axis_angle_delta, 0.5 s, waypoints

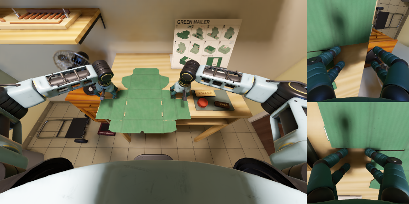R 496 -154 879, 18 -1 -98, 0 100 -1, 32, tips 19 -27 132, 19 21 130, -19 25 131, -19 -25 131. L 494 285 892, 17 33 -93, -6 94 33, 64, tips 19 38 131, 19 -42 131, -19 -38 131, -19 38 131. Base. Head 0 58. Camera 120 0 1391, 53 0 -85, 0 -100 0

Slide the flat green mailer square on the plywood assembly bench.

right position: 0.4 0.1 -0.4; rotation: 0.83 0.39 -0.41 0.3; gripper: 4.2; thumb: 0.0 0.1 0.0; index: 0.0 1.0 0.2; middle: 0.0 0.0 0.0; ring: 0.0 0.0 0.0
left position: 0.5 -0.1 -0.5; rotation: 0.89 0.42 -0.19 0.7; gripper: 7.4; thumb: 0.0 0.0 0.0; index: 0.0 -0.9 0.0; middle: 0.0 0.0 0.0; ring: 0.0 0.1 0.0
base: -1.6 0.0 0.0
